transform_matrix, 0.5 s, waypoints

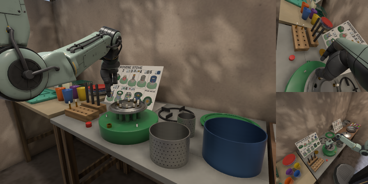R 442 230 180, 0 0 -100, 53 85 0, 18, tips 19 30 148, 20 83 150, 8 53 85, -13 48 78. Base. Camera 51 -386 357, 67 70 -25, 72 -69 -3
matrix: -0.849 0.528 0.001 0.442 0.528 0.849 -0.004 0.230 -0.003 -0.003 -1.000 0.180; gripper: 0.018; thumb: 0.019 0.030 0.148; index: 0.020 0.083 0.150; middle: 0.008 0.053 0.085; ring: -0.013 0.048 0.078
base: 0.000 0.000 0.000

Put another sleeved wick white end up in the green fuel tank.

matrix: -0.850 0.527 0.000 0.371 0.527 0.850 0.001 0.406 0.001 0.000 -1.000 0.141; gripper: 0.020; thumb: 0.020 0.030 0.148; middle: 0.008 0.053 0.090; ring: -0.013 0.048 0.079
